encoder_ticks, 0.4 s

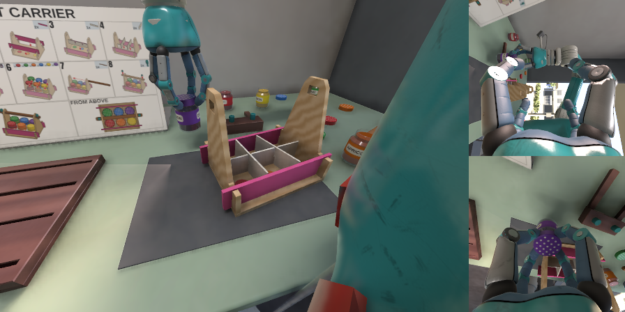R joints 113 62 -116 117 -72 58 33, 405 -229 88, -3 1 -100, -86 -51 2, 35, tips 0 -23 122, 25 0 122, 0 25 122, -24 0 122. L joints 62 54 -68 126 -47 -3 -14, 386 -19 216, 17 -98 0, 70 12 70, 91, tips 0 52 123, 52 0 123, 0 -52 123, -52 0 123. Torso joints 396. Base. Head -49 38. Camera 135 -65 183, 52 -60 -61, -75 -66 0
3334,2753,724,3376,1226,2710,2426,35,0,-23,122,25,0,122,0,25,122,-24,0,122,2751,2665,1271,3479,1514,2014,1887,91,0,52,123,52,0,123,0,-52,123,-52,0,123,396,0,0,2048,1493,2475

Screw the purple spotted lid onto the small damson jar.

3270,2756,701,3368,1160,2669,2303,20,0,9,101,-18,0,87,1,-20,87,18,0,89,2752,2665,1271,3480,1514,2013,1887,91,0,52,123,52,0,123,0,-52,123,-53,0,123,395,0,0,2048,1494,2475
